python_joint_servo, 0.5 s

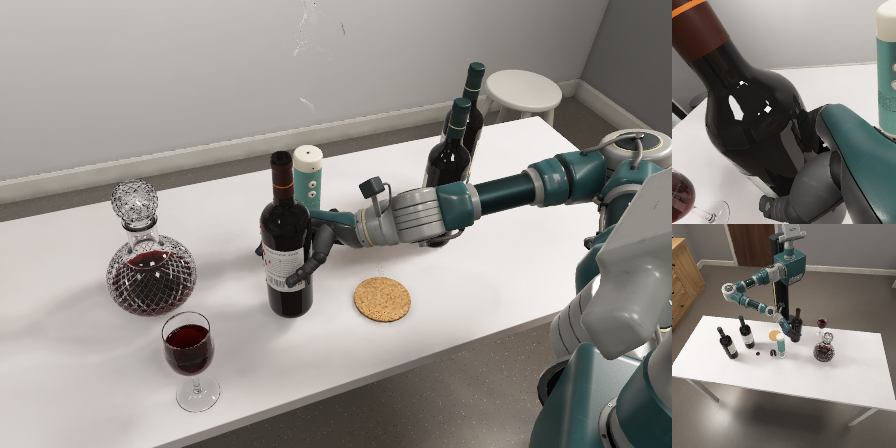R joints 103 96 -119 129 -146 22 -59, 492 -258 876, 43 73 -53, 85 -53 -3, 61, tips 15 9 124, 20 87 128, 4 84 126, -13 88 122, -28 88 109. Torso joints 555. Camera 213 281 1516, 25 -70 -67, -92 -38 6
arm.servo_j([1.796, 1.684, -2.076, 2.249, -2.550, 0.379, -1.035])
arm.gripper.move(0.061)
arm.move_thumb(0.015, 0.009, 0.124)
arm.move_index(0.020, 0.087, 0.128)
arm.move_middle(0.004, 0.084, 0.126)
arm.move_ring(-0.013, 0.088, 0.122)
arm.move_little(-0.028, 0.088, 0.109)
torso.move(0.555)

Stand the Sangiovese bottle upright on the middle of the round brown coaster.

arm.servo_j([1.397, 2.069, -1.785, 2.319, -2.240, 0.116, -1.395])
arm.gripper.move(0.047)
arm.move_thumb(0.020, 0.058, 0.110)
arm.move_index(0.021, 0.075, 0.128)
arm.move_middle(0.004, 0.067, 0.122)
arm.move_ring(-0.012, 0.079, 0.121)
